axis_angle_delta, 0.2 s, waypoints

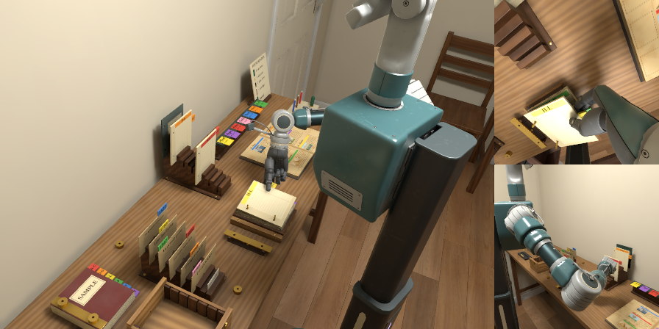R 367 -86 73, -56 68 -47, 29 -36 -88, 0, tips 15 39 124, 24 54 125, 7 55 125, -10 43 56, -22 42 51. Base. Camera -276 758 955, 53 -60 -60, -70 -71 9

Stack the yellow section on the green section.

position: 0.0 0.0 0.0; rotation: -0.07 -0.94 -0.33 0.1; gripper: 0.0; thumb: 0.2 1.4 -0.5; index: -0.2 -1.0 -0.4; middle: -0.1 -0.6 -0.3; ring: 0.0 0.0 0.0; little: 0.0 0.0 0.0
